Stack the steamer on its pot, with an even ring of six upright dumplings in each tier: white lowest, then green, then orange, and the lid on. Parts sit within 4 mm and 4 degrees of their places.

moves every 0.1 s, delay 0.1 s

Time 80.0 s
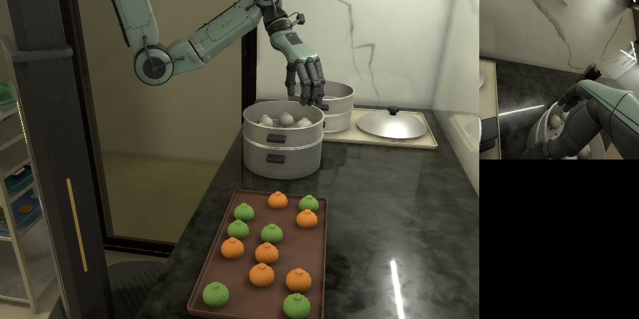C526 R540588533507600496555493417076t519510649i527608650m505601650r484602646e441571539

R498500522499483497500t500510500i500490500m500489500r500489500
R498500522499483497500t500510500i500489500m500489500r500489500
R498501521499483497500t500509500i500489500m500489500r500489500
R498501520499483497500t500509500i500489500m500489500r500489500
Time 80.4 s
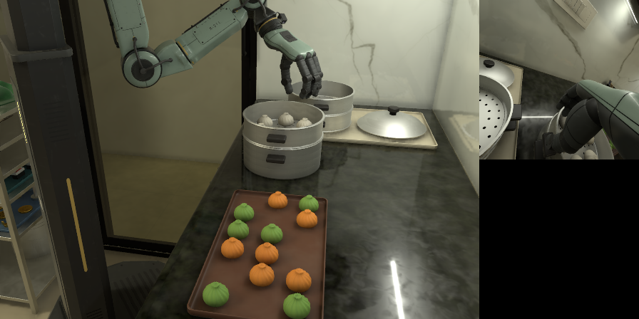C526 R540588543512599496575488434050t519522649i527595650m505587650r484588646e433572538

R498501520499483496500t500509500i500489500m500495500r500495500
R498501520499483496500t500509500i500489500m500495500r500495500
R497502520499483497500t500502499i500498499r500497500
R498502519499483497500t501513497i500493498m500494498
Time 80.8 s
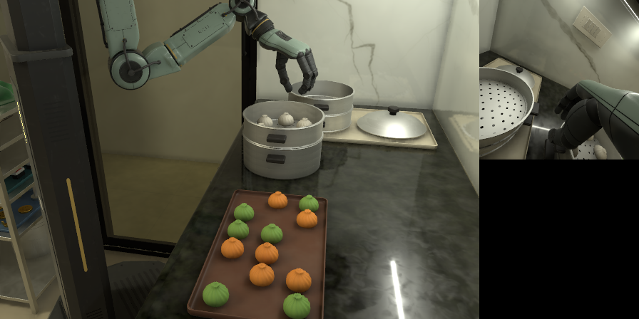C526 R539589552518598497589483457030t519532649i527582650m505579650r484581646e425572536

R498502519499483497500t500501500i500497500m500499500
R498501520499483497500t500504499i500497500m500499499
R498502520499482496500t501513497i500493499m500497499
R499503521499482496500t500498501i500500501m500501501
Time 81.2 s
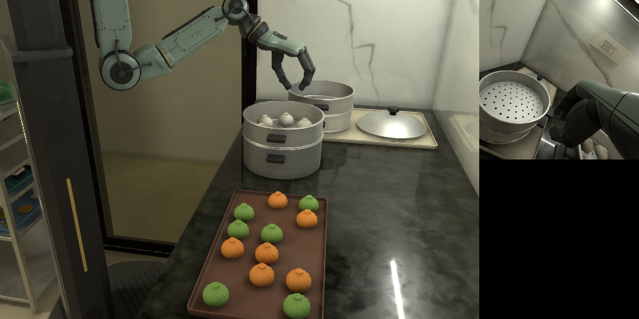C526 R538589561523597500596477483020t520538647i527578649m505577649r484580646e420572534

R498503521499483497500t500501500i500499500m500500501
R498503522499484497500t499491502i500503501m500503501
R498504522500484497500
R498505522500484498500
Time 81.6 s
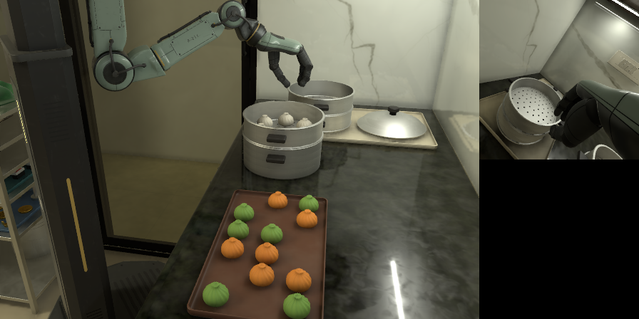C526 R538591571527596505596472508023t519536648i527578650m505578650r484580646e417572533

R499505521499486498500t500498501
R499507520499487498500
R499509518500489498500
R499506511500494499500
